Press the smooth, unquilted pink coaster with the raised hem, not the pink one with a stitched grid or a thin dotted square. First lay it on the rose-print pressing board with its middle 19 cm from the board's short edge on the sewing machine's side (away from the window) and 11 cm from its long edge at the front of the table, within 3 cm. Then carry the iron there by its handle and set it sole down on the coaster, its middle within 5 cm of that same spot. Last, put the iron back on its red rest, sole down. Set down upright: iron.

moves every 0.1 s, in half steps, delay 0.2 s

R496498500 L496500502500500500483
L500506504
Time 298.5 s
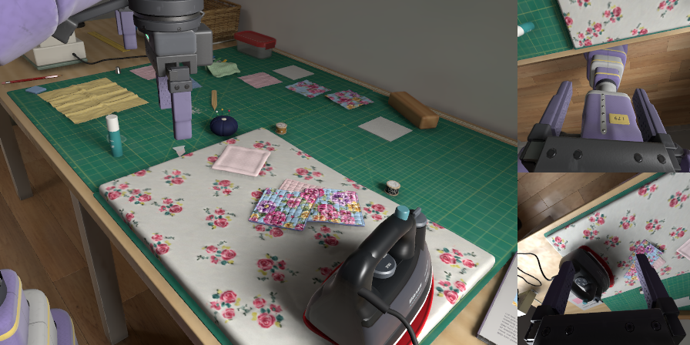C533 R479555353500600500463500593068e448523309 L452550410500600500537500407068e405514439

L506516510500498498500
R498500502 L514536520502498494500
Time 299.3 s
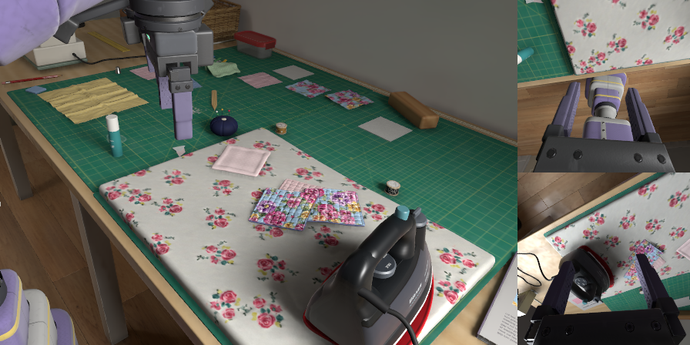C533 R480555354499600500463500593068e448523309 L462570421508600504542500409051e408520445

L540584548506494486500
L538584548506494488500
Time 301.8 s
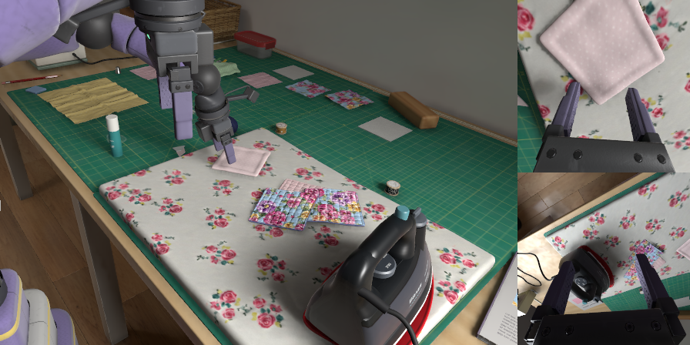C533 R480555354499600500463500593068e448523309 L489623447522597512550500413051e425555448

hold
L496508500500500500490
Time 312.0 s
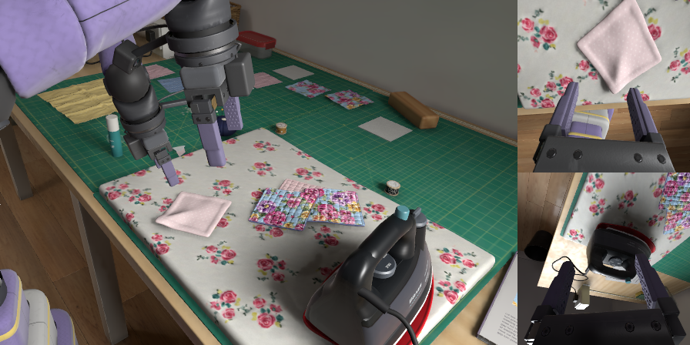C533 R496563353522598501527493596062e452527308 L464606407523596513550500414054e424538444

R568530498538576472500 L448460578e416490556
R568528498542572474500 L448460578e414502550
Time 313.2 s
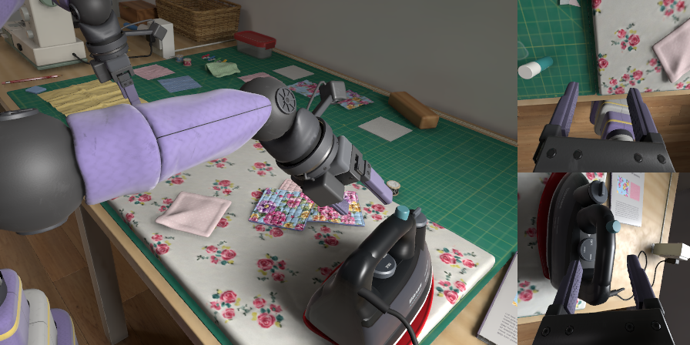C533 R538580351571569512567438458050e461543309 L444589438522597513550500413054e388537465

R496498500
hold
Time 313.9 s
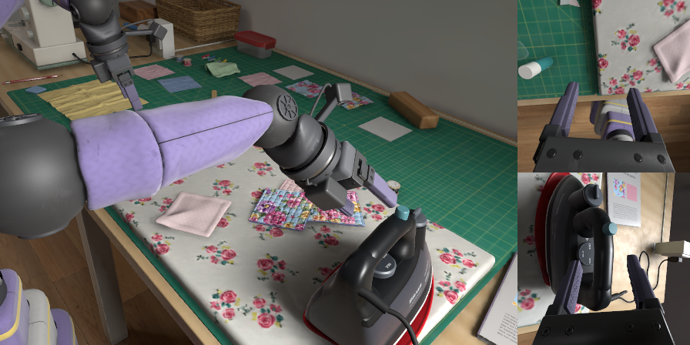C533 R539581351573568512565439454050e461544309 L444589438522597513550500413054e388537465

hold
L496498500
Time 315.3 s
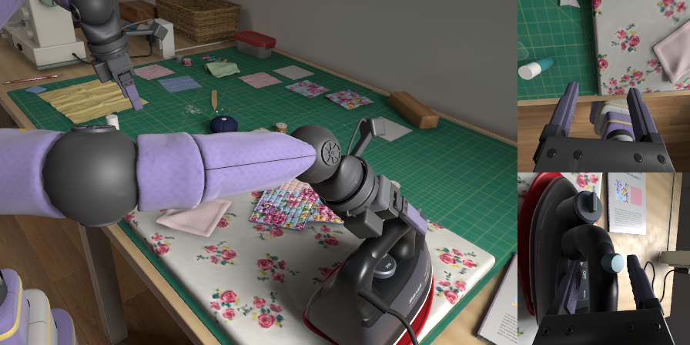C533 R552593353572568512565439454050e467552322 L444589438522597513550500413054e388537465

hold
R494498500500500500460
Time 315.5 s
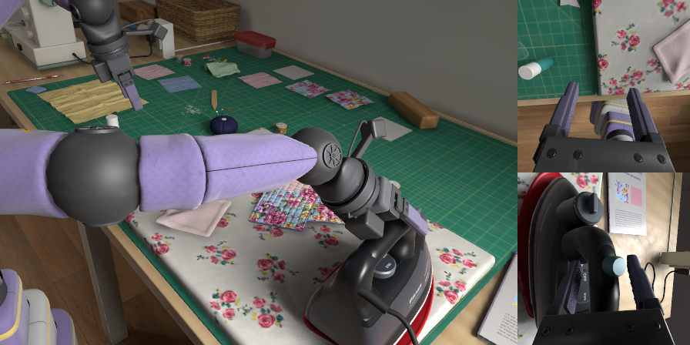C533 R553593353573568512565439454050e467553323 L444589438522597513550500413054e388537465

R494498500500500500460
R494498498500500500460
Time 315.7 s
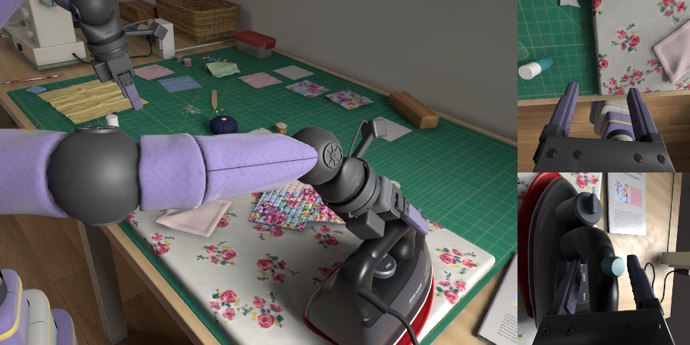C533 R553593353573568512565439454050e467553323 L444589438522597513550500413054e388537465

R494498498500500500462
hold
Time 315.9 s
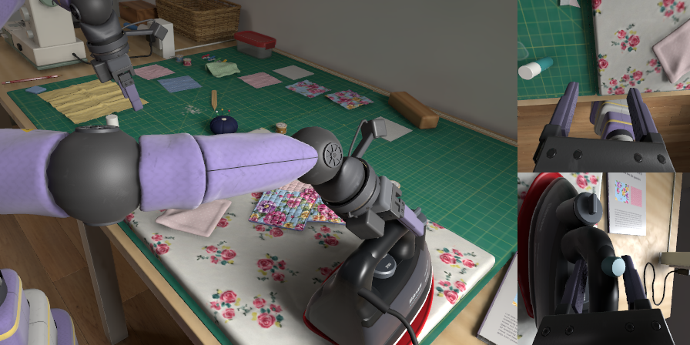C533 R552593353572568512565439455032e467553323 L444589438522597513550500413054e388537465

R496496500
R496494500
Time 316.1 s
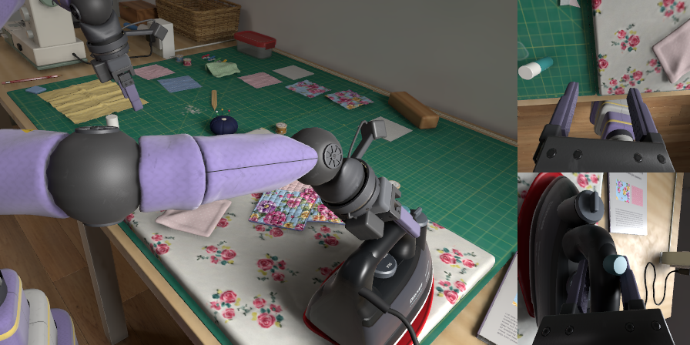C533 R552594353572568512565439454029e467553323 L444589438522597513550500413054e388537465

R496488500
R496478500
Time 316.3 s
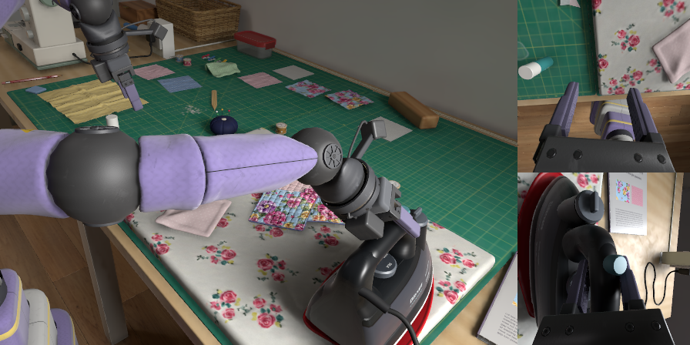C533 R552594353572568512565439454029e467553323 L444589438522597513550500413054e388537465

R494466500
R490462500
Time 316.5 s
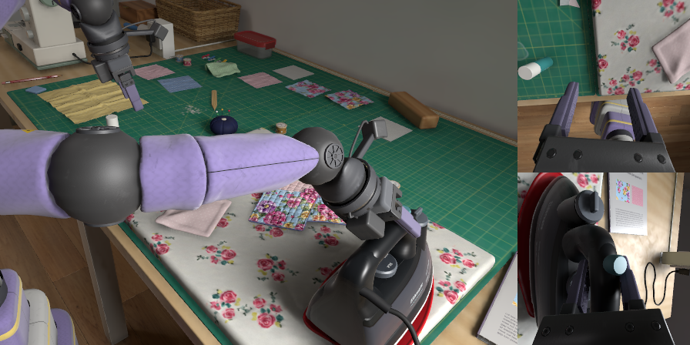C533 R553593353572569512565440455029e467553323 L444589438522597513550500413054e388537465

R488462500502500496500
R490474500
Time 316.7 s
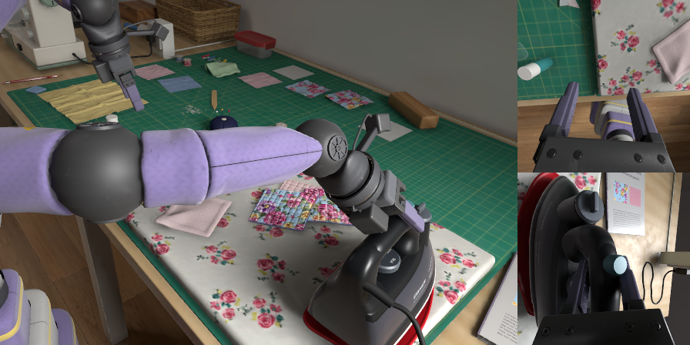C533 R553590353572569512565440455029e467552323 L444589438522597513550500413054e388537465

hold
hold
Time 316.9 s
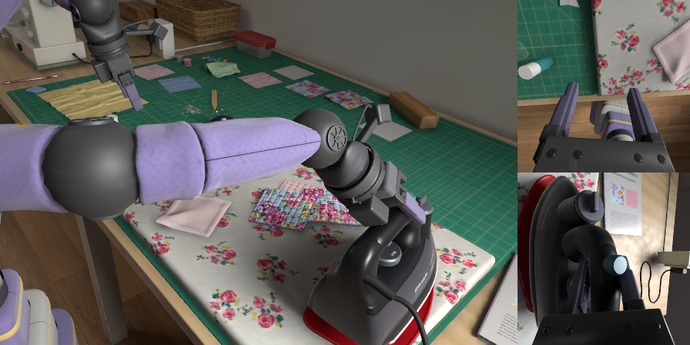C533 R552587353572568512565439454029e467550322 L444588438522597513550500413054e387537465

R492492502
hold
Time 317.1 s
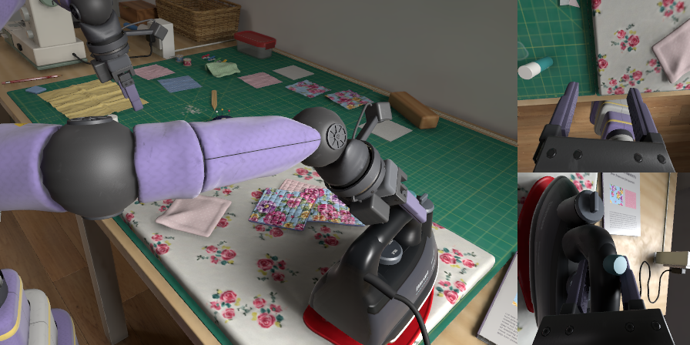C533 R553587353573568512565439454029e467550322 L444588438522597513550500413054e387537465

R488490504
R480488506
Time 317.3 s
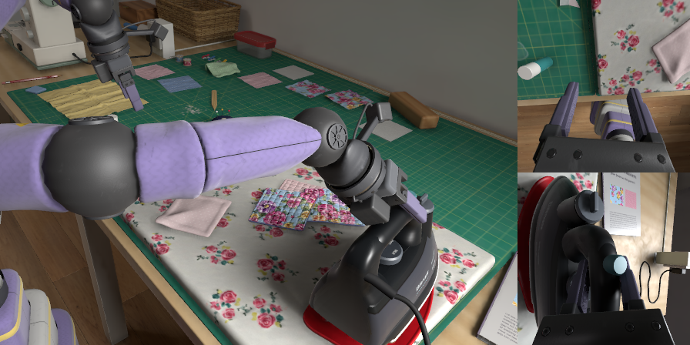C533 R553587353572568512565439454029e467550322 L444589438522597513550500413054e387537465

R470484512
R456478522
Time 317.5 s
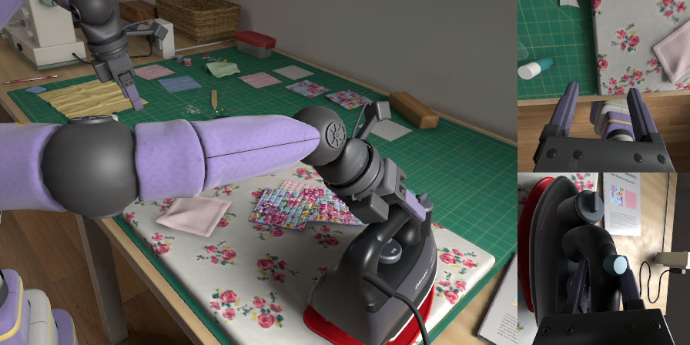C533 R552587354572568512565439454029e467550322 L444589438522597513550500413054e387537465

R440474532
R426476542
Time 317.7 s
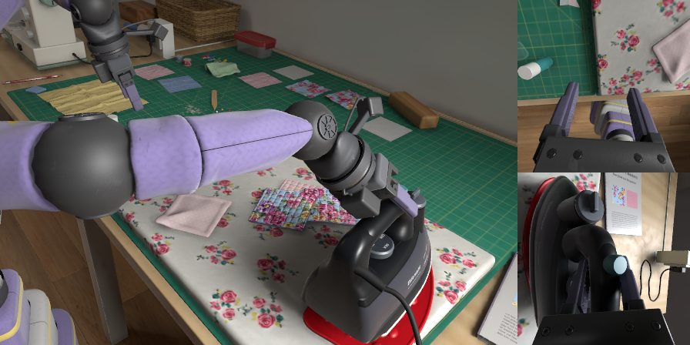C533 R549586355572568512565439454029e466548320 L444589438522597513550500413054e387537465

R416480550e492474496
R408486552e494476502
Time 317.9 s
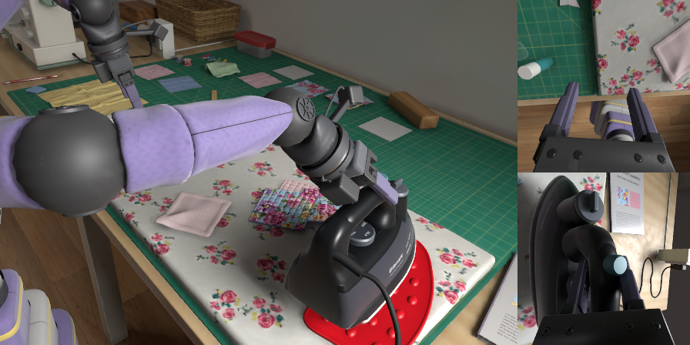C533 R540583360573568512565439454029e464544316 L444589438522597513550500413054e387537465

R406492554e496480508
R406494554
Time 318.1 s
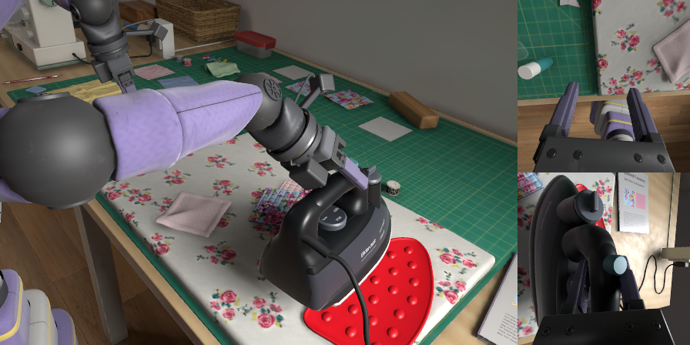C533 R533582364573568512564439454029e463542315 L444589438522597513550500414054e387537465

R406494556
R406494556
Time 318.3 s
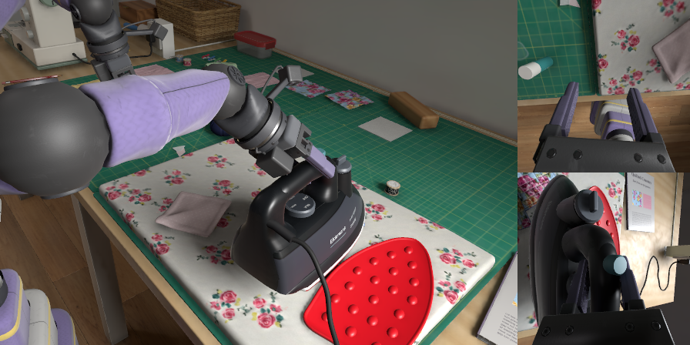C533 R523582370573568512564439454029e462540315 L444589438522597513550500413054e387537465

R404496554
R404496554e504480554
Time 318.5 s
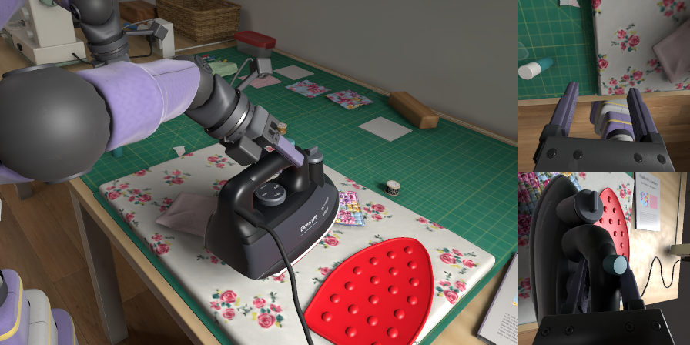C533 R513582376573567512564439454029e462538317 L444589438522597513550500413054e388537465

R406496554e502480564
R406496554e500482570
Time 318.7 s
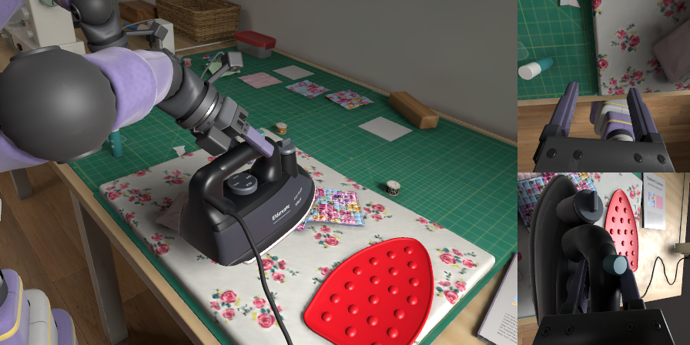C533 R503582382573567512564439454029e462536321 L444589438522597513550500414054e388537465

R412500550e496486574
R418508546e496496574
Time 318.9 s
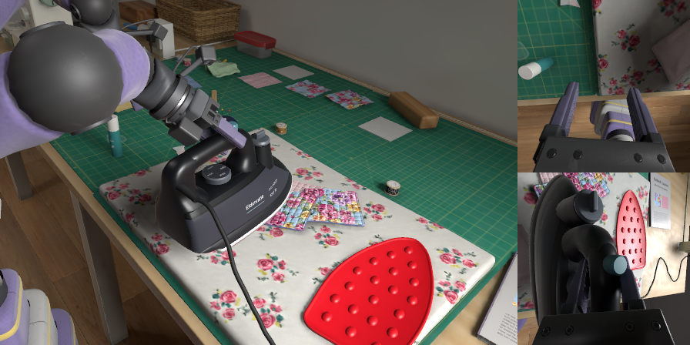C533 R493582388573567512564439454029e462533327 L444589438522597513550500414054e388537465

R434520536e498506566
R454530522e500516552
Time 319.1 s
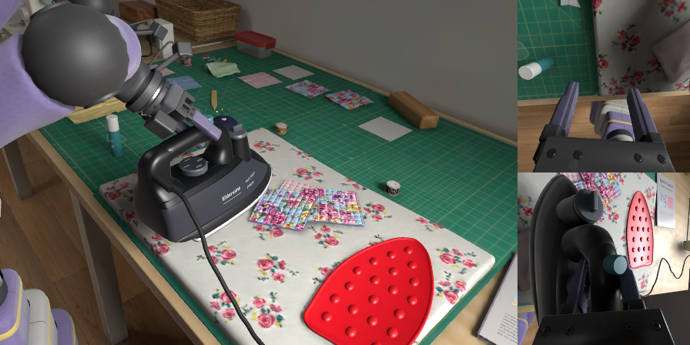C533 R484583394573567512564439454029e462531335 L444589438522597513550500414054e388537465

R472532510e502518536
R486526502e504518520
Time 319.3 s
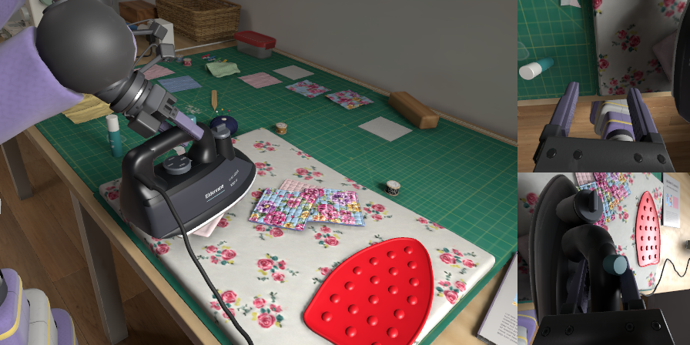C533 R477586398573567512564439454029e461532343 L444589438522597513550500414054e388537465

R494520496e504514510
R496514496e502510508
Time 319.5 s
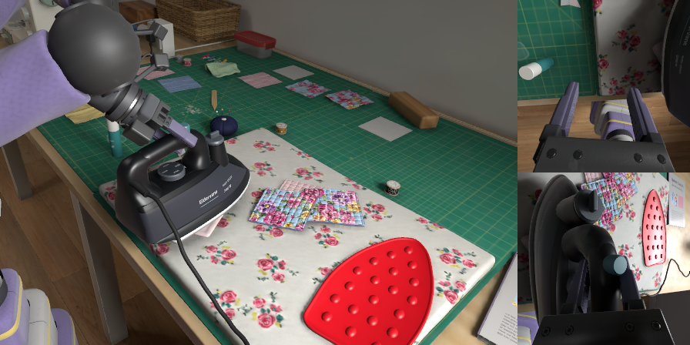C533 R475590399573567513564439454029e462534347 L444589438522597513550500414054e388537465

R496506496e502506504
Re502506500
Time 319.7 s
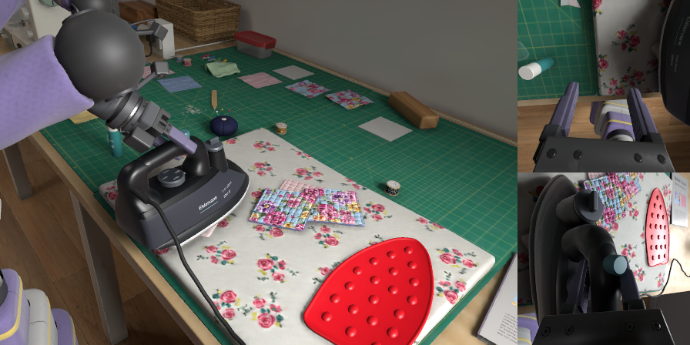C533 R475593399573567512564439454029e462536348 L444589438522597513550500413054e388537465

hold
hold
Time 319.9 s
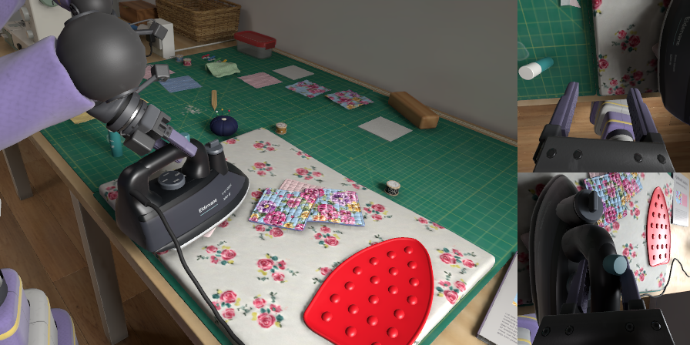C533 R475594399573567512564438454029e462536348 L444589438522597513550500413054e388537465

hold
R498500498500500500518
